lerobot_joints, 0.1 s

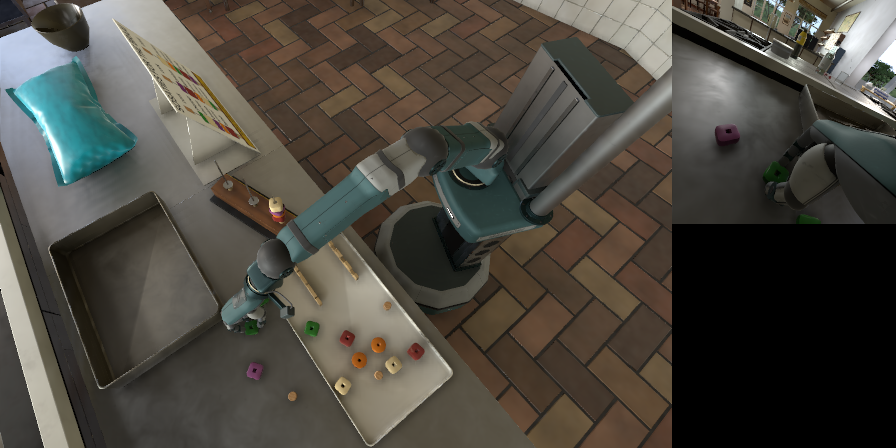R joints -22 50 57 34 22, 758 306 15, -2 24 -97, 100 7 0, 15, tips 15 25 124, 15 67 125, 7 43 69. Torso joints 504. Camera 583 477 810, -9 -43 -90, -97 23 -1
{"j1.pos": -21.7, "j2.pos": 49.8, "j3.pos": 56.7, "j4.pos": 34.5, "j5.pos": 22.3, "grip.pos": 15, "thumb_x.pos": 15.2, "thumb_y.pos": 25.4, "thumb_z.pos": 124.1, "index_x.pos": 14.7, "index_y.pos": 67.0, "index_z.pos": 125.3, "middle_x.pos": 6.7, "middle_y.pos": 43.4, "middle_z.pos": 69.1, "t1.pos": 504.5}

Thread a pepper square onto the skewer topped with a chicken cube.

{"j1.pos": -21.6, "j2.pos": 49.6, "j3.pos": 56.3, "j4.pos": 34.9, "j5.pos": 22.2, "grip.pos": 0, "thumb_x.pos": 16.0, "thumb_y.pos": 36.5, "thumb_z.pos": 121.4, "index_x.pos": 16.2, "index_y.pos": 56.0, "index_z.pos": 122.6, "middle_x.pos": 6.7, "middle_y.pos": 43.3, "middle_z.pos": 67.1, "t1.pos": 504.5}
